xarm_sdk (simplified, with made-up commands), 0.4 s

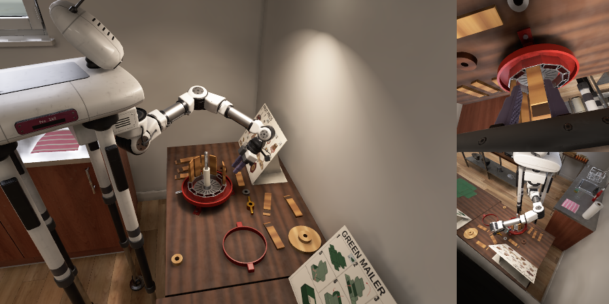R 620 -183 938, -51 31 -81, -53 -85 1, 36. Base. Camera -54 -949 1730, 52 64 -57, 78 -63 2
arm.set_servo_cartesian([620.1, -182.6, 938.1, 179.6, 36.2, -32.0])
arm.set_gripper_position(276)
base.move(0.0, 0.0, 0.0)

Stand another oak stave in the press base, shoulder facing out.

arm.set_servo_cartesian([654.3, -229.6, 949.0, 181.1, 31.4, -65.2])
arm.set_gripper_position(338)
base.move(0.0, 0.1, 0.0)
